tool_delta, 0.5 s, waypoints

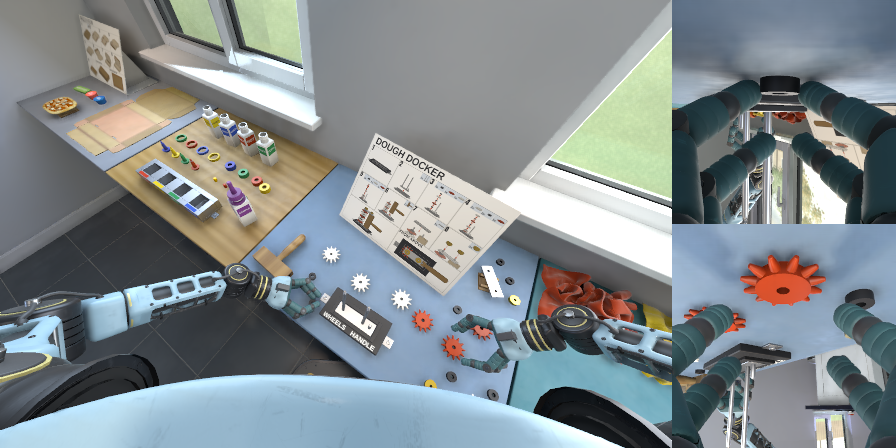R 319 647 83, -64 77 -2, 4 0 -100, 57, tips 19 -37 131, 19 37 131, -19 36 131, -19 -37 131. L -65 676 200, 86 51 -7, 8 1 100, 20, tips 18 16 131, 19 -21 131, -19 -13 130, -19 13 130. Base. Camera 703, 0 82 57, 100 0 0

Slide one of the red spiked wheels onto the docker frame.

R500500500t500500500i500500500m500500500r500500500 L440496481505501504483t500498499i500504499m500500500r500500500 B500500500
